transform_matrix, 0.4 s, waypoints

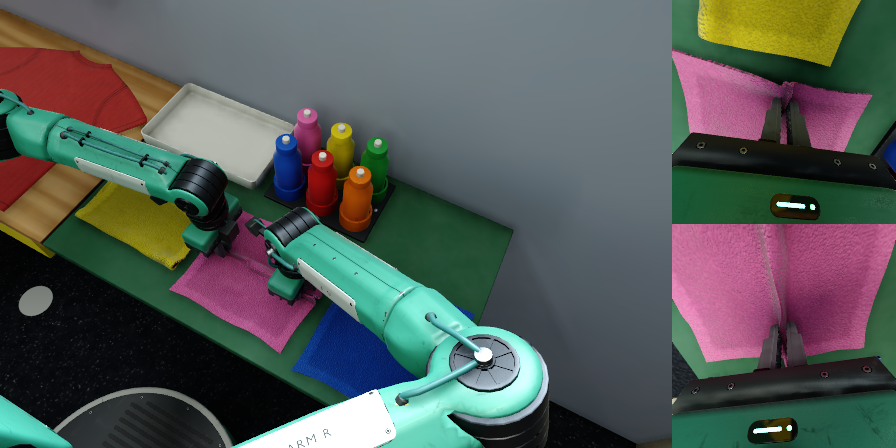R 513 -222 17, 0 2 -100, 100 0 0, 8. L 520 -47 18, 1 0 -100, 100 0 1, 8. Base. Camera 224 -421 841, 47 21 -86, 46 -89 4
right matrix: 0.004 1.000 -0.002 0.513 1.000 -0.004 0.016 -0.222 0.016 -0.002 -1.000 0.017; gripper: 0.008
left matrix: 0.004 1.000 0.010 0.520 1.000 -0.004 -0.002 -0.047 -0.002 0.010 -1.000 0.018; gripper: 0.008
base: 0.000 0.000 0.000

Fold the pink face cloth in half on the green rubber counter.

right matrix: 0.003 0.998 0.064 0.516 1.000 -0.004 0.014 -0.222 0.014 0.064 -0.998 0.049; gripper: 0.006
left matrix: 0.012 0.997 0.074 0.524 1.000 -0.012 0.000 -0.047 0.001 0.074 -0.997 0.049; gripper: 0.003
